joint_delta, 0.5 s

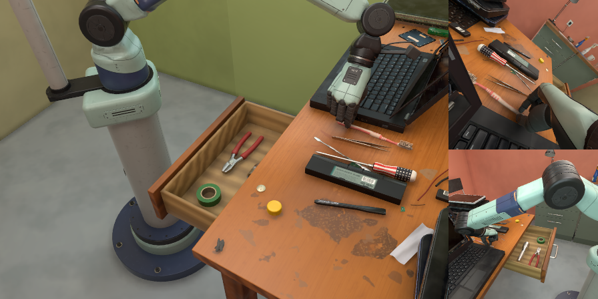R joints 14 64 -24 54 -13 78 115, 559 -370 777, 0 0 -100, -74 -67 0, 0, tips 15 37 124, 16 56 126, 6 44 75, -10 41 66, -22 39 60. Camera 173 -1063 1447, 7 71 -70, 98 -20 -10

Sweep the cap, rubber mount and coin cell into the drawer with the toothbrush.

R500500500500501501499501t500500500i500501500m500500500r500500500l500501500
